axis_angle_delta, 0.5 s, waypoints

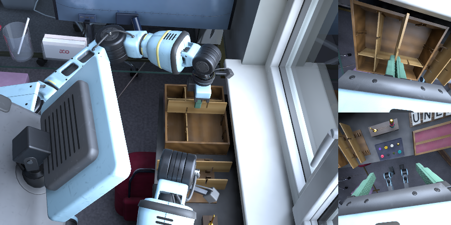R 495 -63 259, 0 0 -100, 0 -100 0, 110. L 601 396 118, -1 0 -100, 1 -100 0, 3. Base. Camera 422 -515 1228, 6 61 -79, 100 -1 7

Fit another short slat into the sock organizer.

right position: 0.0 0.0 0.0
left position: 0.0 0.0 -2.3; rotation: -0.69 -0.57 0.44 0.1; gripper: 0.0
